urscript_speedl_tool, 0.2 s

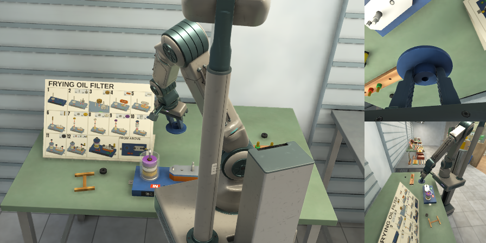R 13 835 1290, 23 91 34, -85 1 53, 30. Base. Camera 1060, 2 54 84, 100 -4 0

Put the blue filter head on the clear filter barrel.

speedl(in_tool([0.000, 0.000, 0.000, 0.00, 0.00, 0.00]), a=5)
rq_move(196)
set_base([-0.144, -0.005, 0.37])
